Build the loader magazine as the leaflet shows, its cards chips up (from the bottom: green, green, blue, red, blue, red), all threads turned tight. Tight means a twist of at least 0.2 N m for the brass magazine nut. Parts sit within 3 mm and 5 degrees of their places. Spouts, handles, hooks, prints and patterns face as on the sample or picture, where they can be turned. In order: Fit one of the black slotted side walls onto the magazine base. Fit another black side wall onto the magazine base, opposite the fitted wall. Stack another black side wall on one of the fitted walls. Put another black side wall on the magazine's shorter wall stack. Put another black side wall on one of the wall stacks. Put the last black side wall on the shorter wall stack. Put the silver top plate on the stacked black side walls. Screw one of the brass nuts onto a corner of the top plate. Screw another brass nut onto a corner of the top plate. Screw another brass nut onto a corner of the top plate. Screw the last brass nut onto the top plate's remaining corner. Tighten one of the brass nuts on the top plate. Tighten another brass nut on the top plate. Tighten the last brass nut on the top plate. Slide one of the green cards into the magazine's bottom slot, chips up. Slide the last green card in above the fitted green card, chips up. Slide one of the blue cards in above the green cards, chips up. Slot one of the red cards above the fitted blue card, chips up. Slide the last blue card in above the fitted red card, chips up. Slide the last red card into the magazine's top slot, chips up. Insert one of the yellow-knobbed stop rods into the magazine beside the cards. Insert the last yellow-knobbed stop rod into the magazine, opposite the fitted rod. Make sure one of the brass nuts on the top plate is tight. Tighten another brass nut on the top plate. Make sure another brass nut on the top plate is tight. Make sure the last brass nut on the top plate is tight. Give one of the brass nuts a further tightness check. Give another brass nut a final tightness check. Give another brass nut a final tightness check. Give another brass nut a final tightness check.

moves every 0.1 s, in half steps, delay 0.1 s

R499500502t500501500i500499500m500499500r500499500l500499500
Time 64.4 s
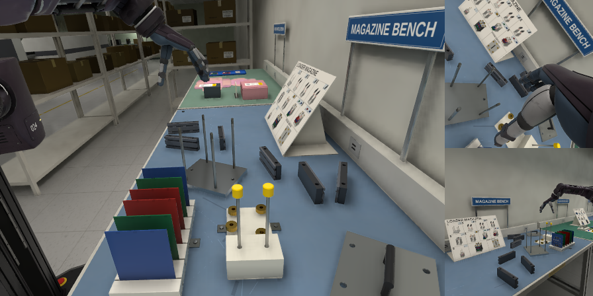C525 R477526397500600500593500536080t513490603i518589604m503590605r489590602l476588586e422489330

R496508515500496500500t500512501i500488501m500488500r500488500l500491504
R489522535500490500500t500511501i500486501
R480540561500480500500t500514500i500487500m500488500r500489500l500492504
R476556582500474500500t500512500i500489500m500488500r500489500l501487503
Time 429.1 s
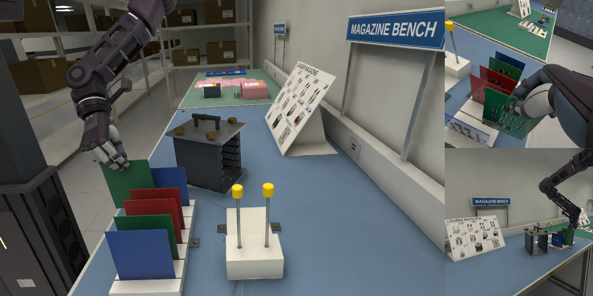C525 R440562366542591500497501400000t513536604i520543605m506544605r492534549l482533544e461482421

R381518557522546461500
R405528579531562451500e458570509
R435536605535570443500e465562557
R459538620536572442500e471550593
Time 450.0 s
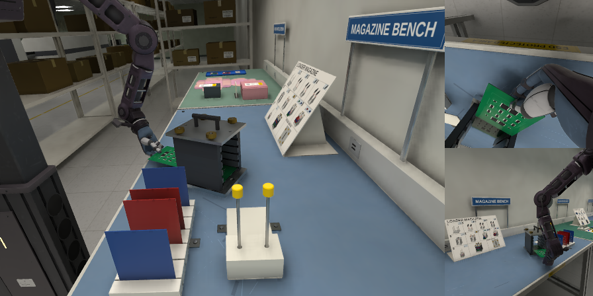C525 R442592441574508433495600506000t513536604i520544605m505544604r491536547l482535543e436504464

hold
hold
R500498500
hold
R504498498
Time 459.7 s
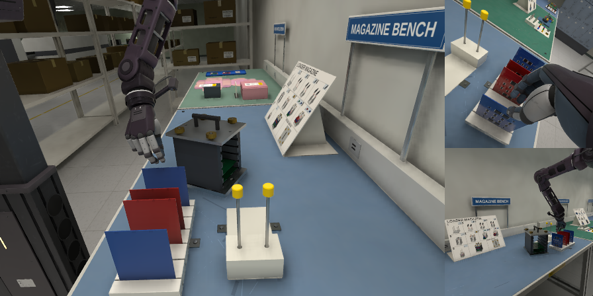C525 R462564376521598500499500400012t513527604i520552605m505552605r491534555l482533550e467465429

R499548502
R497542503
R497526503
hold
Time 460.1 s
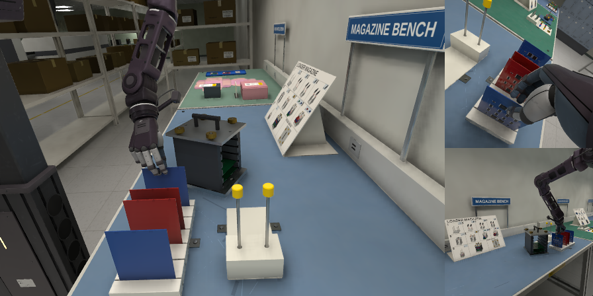C525 R462572376521598499499500400012t513527604i520552605m505552605r491534555l482533550e465473430

hold
hold
Rt500505500i500496500m500496500
hold
Rt500505500i500495500m500496500
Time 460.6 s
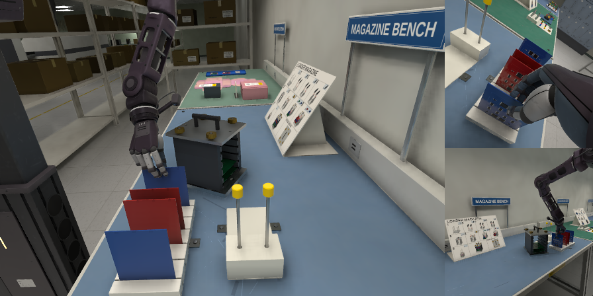C525 R462573376521598499499500400006t513530605i520550605m505549605r491534555l482533550e465473430

Rt500505500i500495500m500495500
Rt500505500i500495500
Rt500505500i500495500m500495500
Rt501508497i499497498m500497498
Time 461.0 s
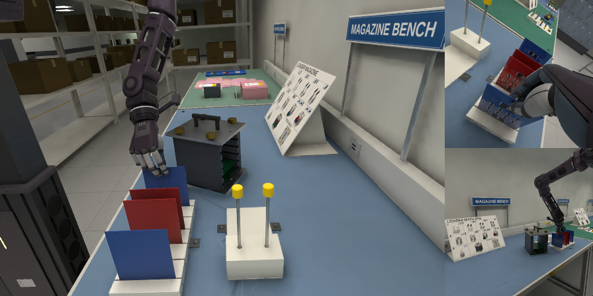C525 R462572376521598499499500400000t513533605i521545606m505545606r491534555l482533550e465473430

Rt503523488i497490495m499490494r500500498l501500498
Rt506535477i495484491m498484489
Rt506536475i495481490m499482488r500500498
Rr500500498l500500498
R497496500m498482488r500500498
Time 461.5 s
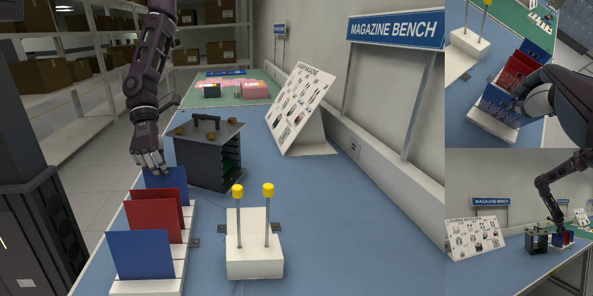C525 R462573376521598499499500400000t513537604i520544605m505545605r491534553l482533548e465473430

R497478500r500500498l500500498
R493458502i495481489r500500498l501501498
R472442502
R441444502r500500498l500500498
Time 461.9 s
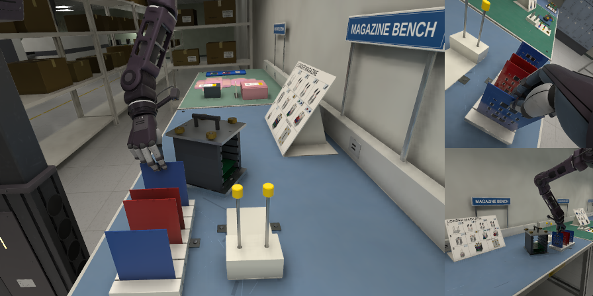C525 R461566376521598499499500400000t513537604i520544605m505545605r492534550l482534545e466468429

R404458503
R381480507503502497500r500501498l500500498
R376502526510516485500
R388516549517534470500
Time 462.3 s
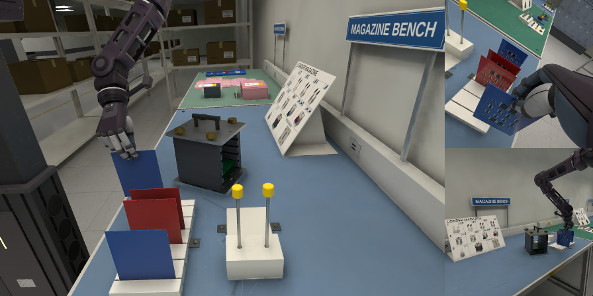C525 R441561378524597501496502400000t513537603i520544605m505545605r492535548l482534543e465472429

R410526573527552455500
R428534588532562446500m498481488r500501499l500501500
R444538597536566442500
R456540602537568440500
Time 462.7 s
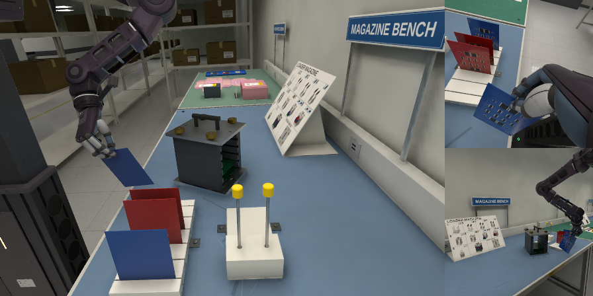C525 R428567393555584504465527410000t513537603i520544605m505545605r492536548l482535543e459487432

R467540601539568439500
R477540598537568437500e458556559
R489540600537570437500e453546596
R503540605537568437500e456530614
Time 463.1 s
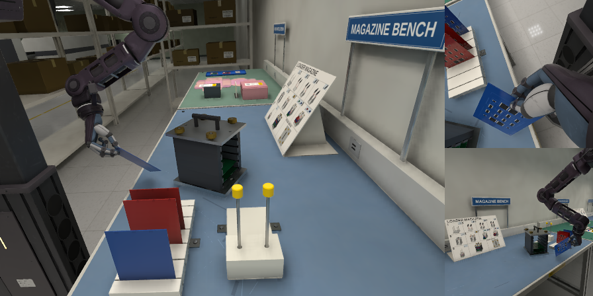C525 R424574411582556490450564442000t513537603i520544605m505545605r492536547l482535543e451498442

R518538606539568439500e461514596
R527540604539568439500e465506578
R536538601537570440500e467500574
R541538597536568442500e464496574
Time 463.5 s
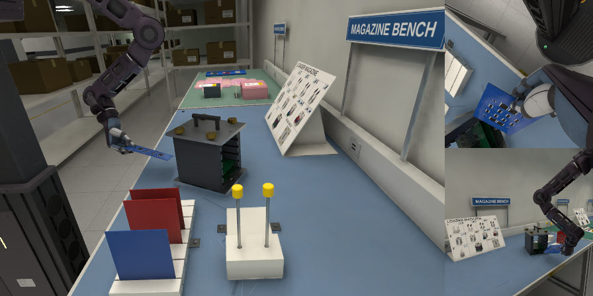C525 R429580430588526461465592481000t513537603i520544605m505545605r492536547l482535543e444500458

R550534587534562445500e468494562
R554530569530552452500e474494546
R553518534520534470500e493494520
R543508505510516485500
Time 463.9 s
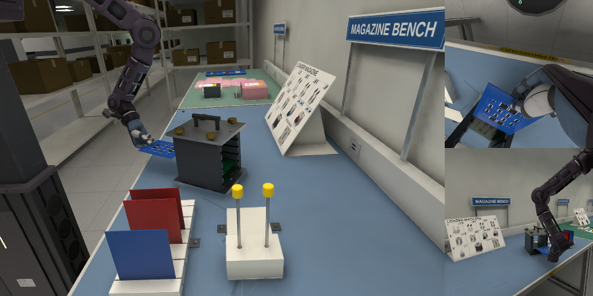C525 R438586443575510435493599508000t513537603i520544605m505545605r492536547l482535543e439499468

R527500489t506534477i495481490m498481487
R511500491
hold
hold
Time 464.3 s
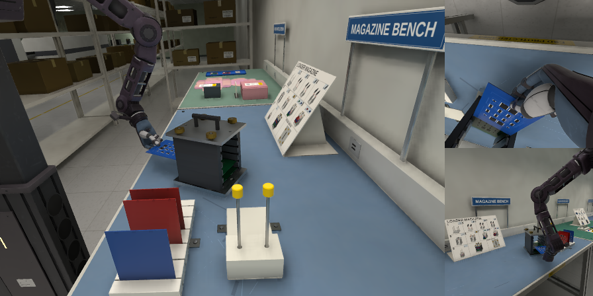C525 R442586441574510434495599509000t513537603i520544605m505545605r492536547l482535543e441498467

hold
R501500498499498502500
R504500495496496502500
R506498492494496500500
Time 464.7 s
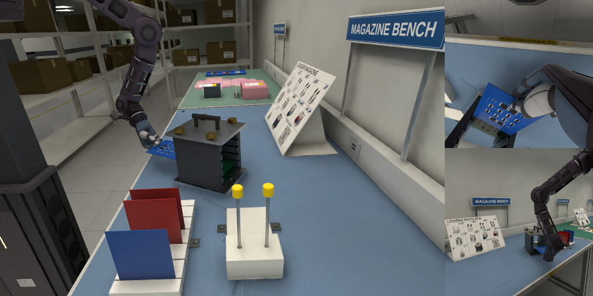C525 R443586441575510435494599508000t513537603i520544605m505545605r492536547l482535543e441498467

R508498491494498500500
R509498492
R511500493
R510500495
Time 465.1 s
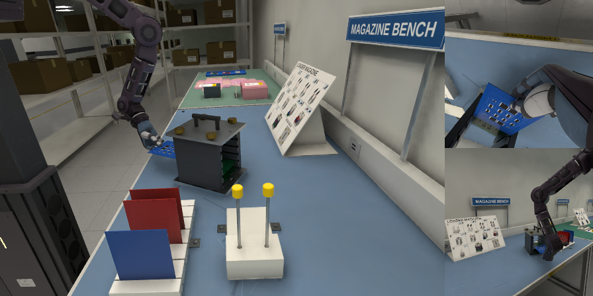C525 R445586439576508435494600506000t513537603i520544605m505545605r492536547l482535543e441498466

R508500494
R508498494
hold
hold
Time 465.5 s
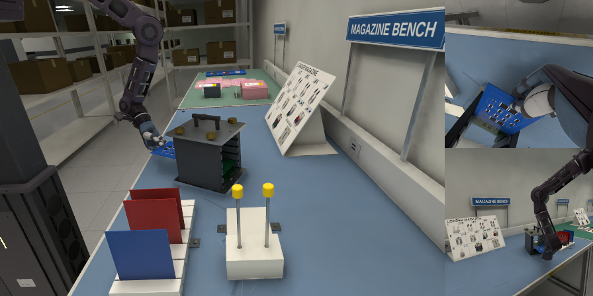C525 R446586438576508435494600506000t513537603i520544605m505545605r492536547l482535543e442497465

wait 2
R517498489502500504500
R539498478505500507500t504528484i496484492m498484490
R560498467507500511500t503523488i497487494m499486492
R566498462508500512500t502520491i497489495m499488493e548468452
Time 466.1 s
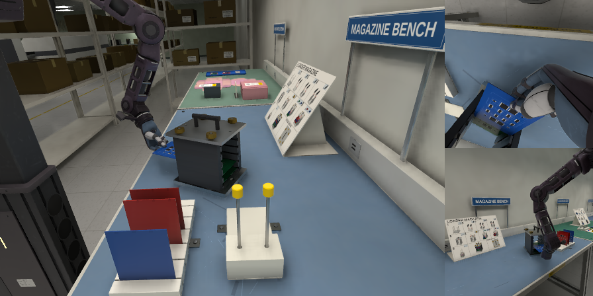C525 R451586436575512435491599507000t513537604i520545605m506545605r492536547l482535543e447495462

R568496460507500514500t502518492i497490496m499489494e547468448
R569496461507500511500t501517492i496492496m501490494
R558498468t502516493m502491495
R545500475t501514494
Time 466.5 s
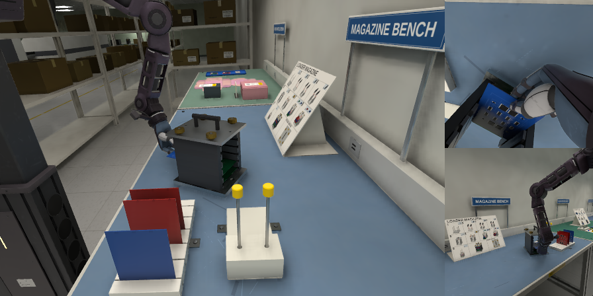C525 R464586429574520436483598512000t513536604i520545605m506544605r492536547l482535543e454489453

R524500487i498492497
R510500495t501513495m498492495
hold
Ri498493497
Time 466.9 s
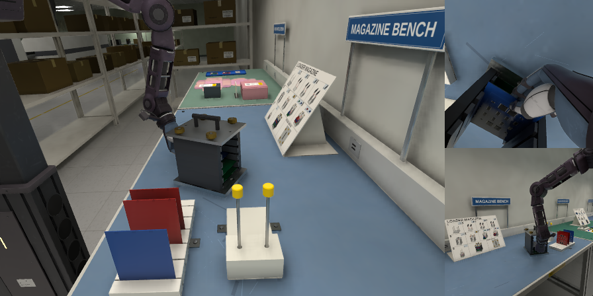C525 R469586426574521436483598512000t513535604i520545605m506544605r492536547l482535543e455489452

Rt501513495m499492496
Ri499493497
Rt501509497i499495498m499494497
Rt500503499i500498499m500498499
Rt500499500i499501500m500501500
Rt500497500i500503500m500503500
Rt500495500i500505500m500505500
Rt500492500i500507500m500507500r500500501l500499501
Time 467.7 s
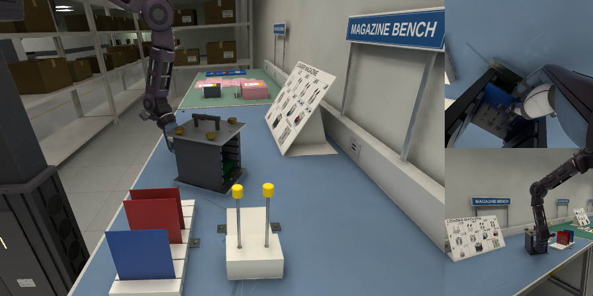C525 R469586426574521436483598512001t512533604i519547605m506547605r492536547l482535543e455489452

Rt500494500i500505500m500505500r500498506l500498505
Ri500502500r500498505l500499503
Rr500499502
Rr500500502l500500501
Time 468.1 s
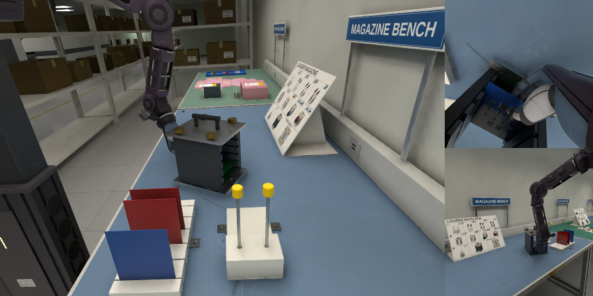C525 R469586426574521436483598512013t512526604i519552605m506553605r492534552l482534546e455489452

R496498502
R479498509r500500503
R465496517l500500501
R461486512l501500501
R473476501l501500503
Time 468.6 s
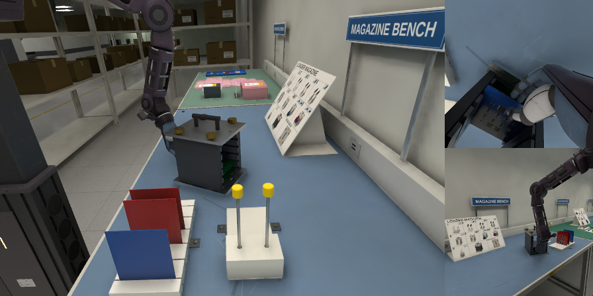C525 R465586428574521436483598512013t512526604i519552605m506553605r492534555l482533548e454489453

R487478494
Rl500500501
hold
hold
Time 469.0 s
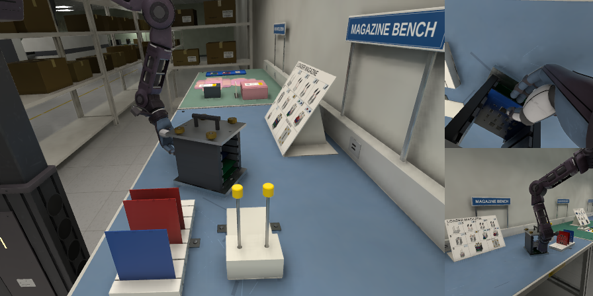C525 R463582427574521436483598512013t512526604i519552605m506553605r492534555l482533550e456487453

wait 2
R498498499
R500498497
hold
R498500499
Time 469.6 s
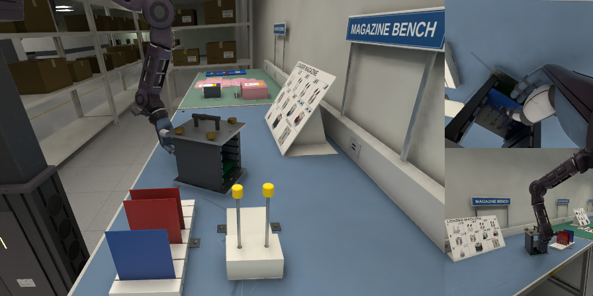C525 R463582427574521436483598512013t512526604i519552605m506553605r492534555l482533550e456487453

hold
hold
R507500495500500503500
R516500490
R523500485
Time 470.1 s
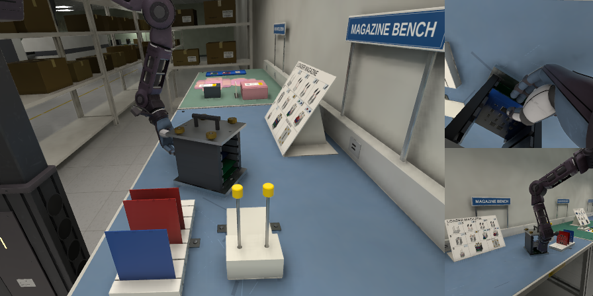C525 R464583427574522436482598512013t512526604i519552605m506553605r492534555l482533550e456486452

R522500487
R519500487
R516500490
R511498493
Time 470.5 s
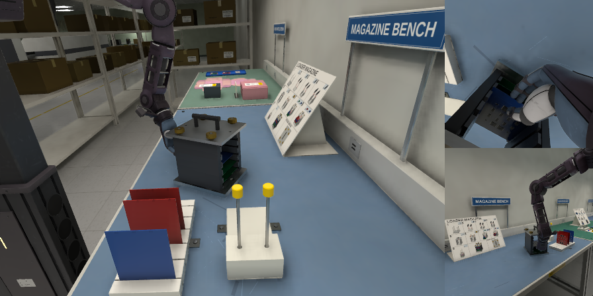C525 R468583424574522436481598512013t512526604i519552605m506553605r492534555l482533550e457486450

hold
hold
hold
R480498512
R458494519499498502500
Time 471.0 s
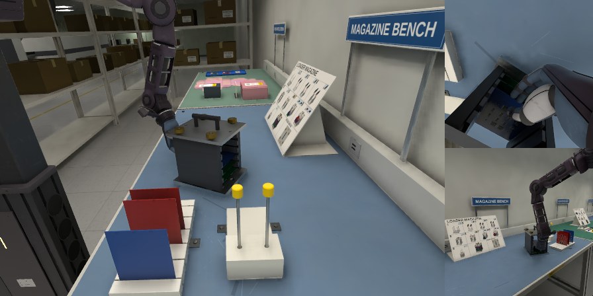C525 R469583424574522436481598512013t512526604i519552605m506553605r492534555l482533550e457485450

R426484516493486512500
R409472502485470524500
R410462471476450540500
R428456439470436551500e515484476
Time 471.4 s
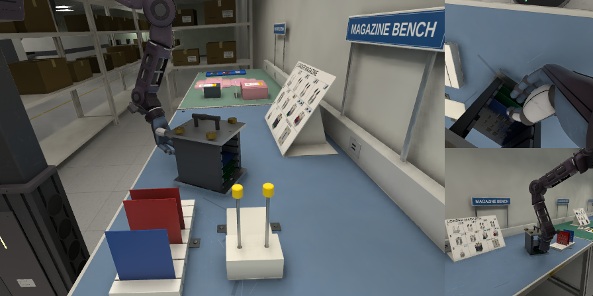C525 R456579426579526444471596503013t512526604i519552605m506553605r492534555l482533550e457485452

R459458413466430555500e524478453
R482464394464426558500e529472435
R506470382464426558500e528466427
R520472373464426558500e524460428
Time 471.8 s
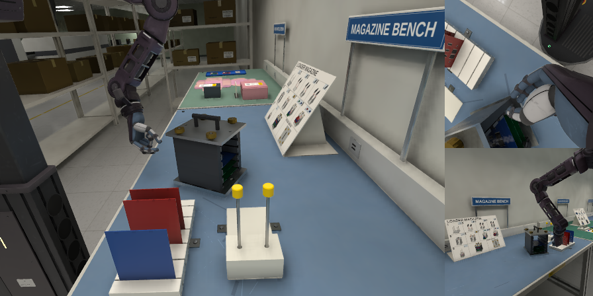C525 R449573410584548475446576464013t512526604i519552605m506553605r492534555l482533550e462480441

R529474373465428557500e520460439
R532474372465428557500e515464448
R533474374465428557500e511472457
R535474375464426558500e505480463
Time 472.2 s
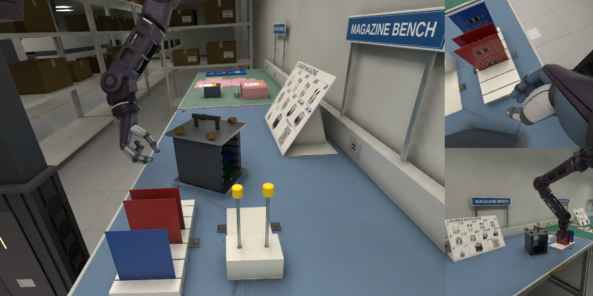C525 R454569387567574498451543424013t512526604i519552605m506553605r492534555l482533550e465474431

R534476379465428557500e501490467
R533476384466432555500e497500469
R528478398470440548500e496506473
R523482417475450539500e495510478
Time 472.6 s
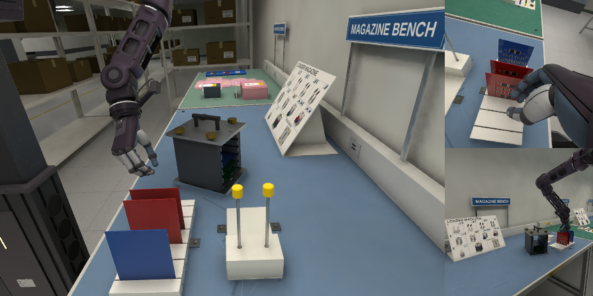C525 R460565364535594503482510402013t512526604i519552605m506553605r492534555l482533550e465473425

R512490452485470524500
hold
R500498500
R497500503498500499500
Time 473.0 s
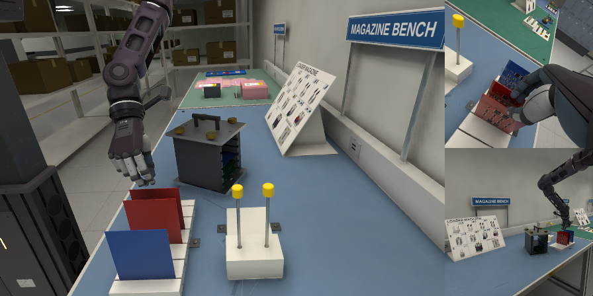C525 R462564355521598500499500400013t512526604i519552605m506553605r492534555l482533550e464474423

hold
hold
hold
hold
hold
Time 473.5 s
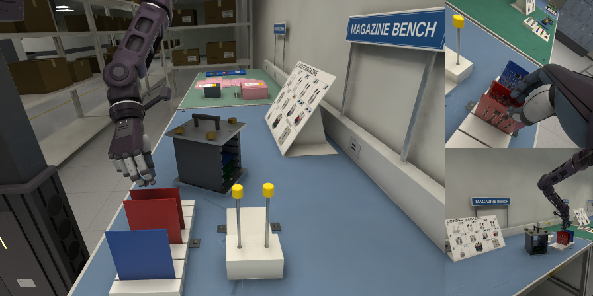C525 R461564355521598500499500400013t512526604i519552605m506553605r492534555l482533550e464474423

R498498506
hold
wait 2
R500516500
R503534500502500501500
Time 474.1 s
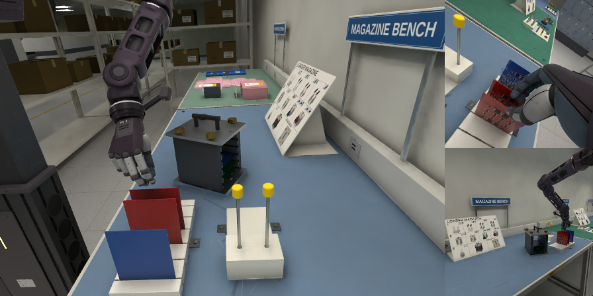C525 R461564355521598500499500400013t512526604i519552605m506553605r492534555l482533550e464475423

R501546498
R500540500
R497526503
R497510503
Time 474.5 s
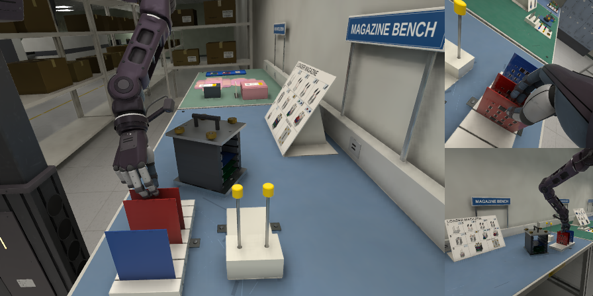C525 R462572355520598500499501400013t512526604i519552605m506553605r492534555l482533550e462481422

hold
hold
hold
Rt500504500i500496500m500495500
hold
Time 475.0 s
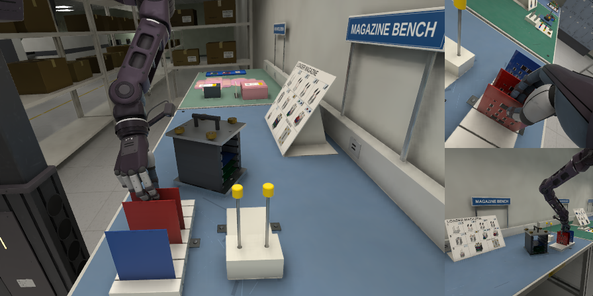C525 R462572355520598500499501400012t512527604i520552605m506552605r492534555l482533550e461481422

Rt500504500i500495500m500495500
Rt500504500i500495500m500495500
Rt500504500i500495500m500495500
Rt500504500i500495500m500495500
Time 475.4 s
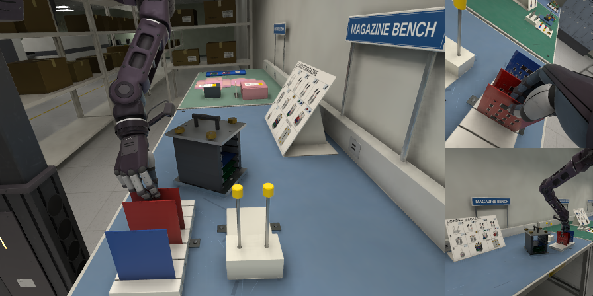C525 R462572355520598500499501400001t513532604i520545605m506545605r492534555l482533550e461481422

Rt500504500
Rt502514494i499493497m499494496r500500499
Rt504529485i497487493m498487492r500500498l500500498
Rt506538474i495482489m498482487
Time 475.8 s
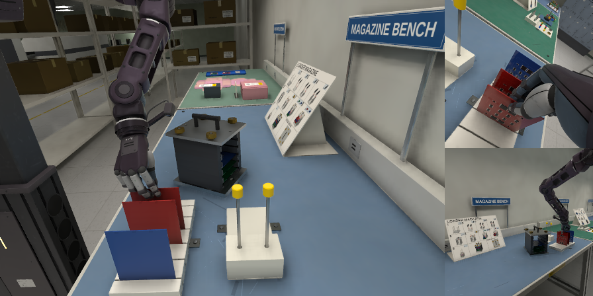C525 R462572355520598500499501400000t513534604i522543605m506543605r492534554l482533549e461481422

Rt506536476r500500498l501500498
Rt506537475i492482490m498482488r500500498l501501498
Ri494481490r500500498
Rr500500498l500500498
hold
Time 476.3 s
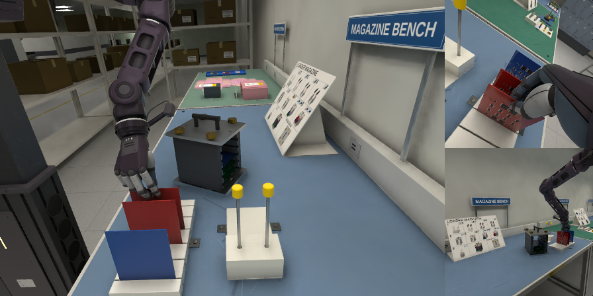C525 R462572355521598500499500400000t513535604i520543605m505543605r492534551l482534546e461481422

R497496503i494480489r500500498l500500498
R497478503
R493456502r500500498l500500498
R469442503
R438444502
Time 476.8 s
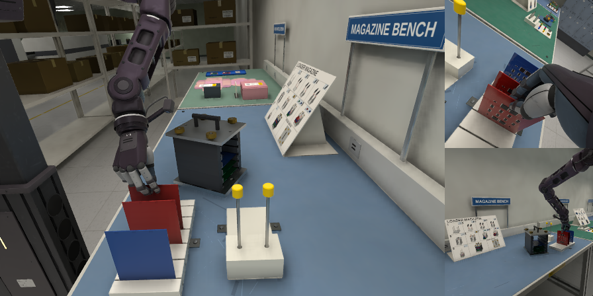C525 R461568355521598500499500400000t513535604i520543605m505543605r492534549l482534544e463476422

R401460503r499501499l500501499
R381480507503502497500
R375500533510516485500
R389512563517534470500
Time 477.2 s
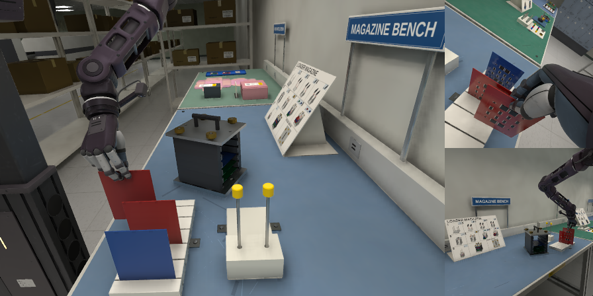C525 R443561356522598501499502400000t513535604i520543605m505543605r491535548l482535543e462480421

R412520596526550457500t506536476r500501499
R430526617532562446500
R447530625536566442500
R454530626537566440500
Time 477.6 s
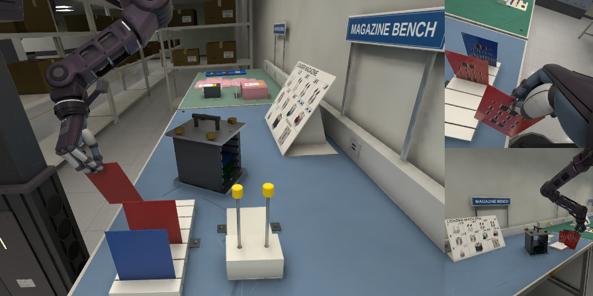C525 R429565374550586505469523408000t512535604i520543605m505543605r491535547l482535543e458488422

R466526605531556451500
R477520583525544461500e481532529
R486518566520536467500e478534563
R490516568519534469500e472536602
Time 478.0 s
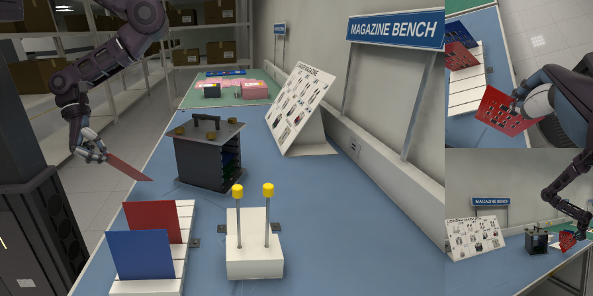C525 R424569392575566498452552429000t512535604i520543605m505543605r491535547l482535543e454495428

R498522590525544461500e466530631
R507526616533558449500e463516634
R518530633537568440500e469502615
R529532637537570437500e476490590
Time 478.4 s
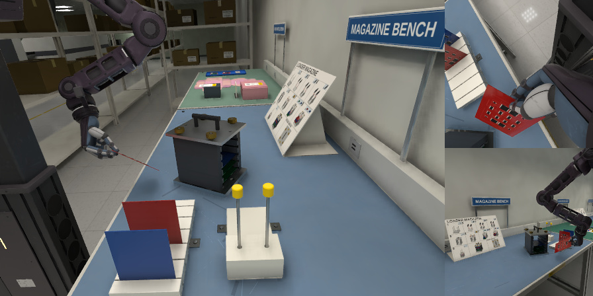C525 R424573409587545482452576456000t512535604i520543605m505543605r491535547l482535543e447499452

R540532636537570437500e482486571
R544532631537570440500e480486561
R550526615535564446500e481484557
R552522594530552452500e480482554
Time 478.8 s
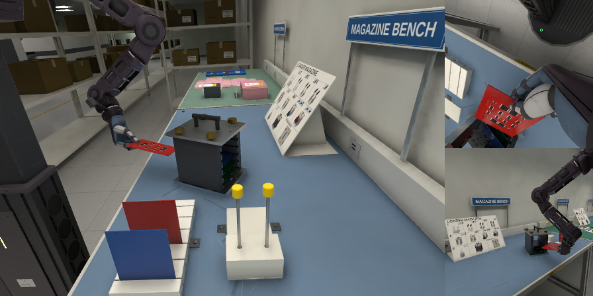C525 R432578433584518449476597495000t512535604i520543605m505543605r491535547l482535543e444496464

R551514551519534469500i494479488r500501500e491486532
R544508513510516485500
R529502490
hold
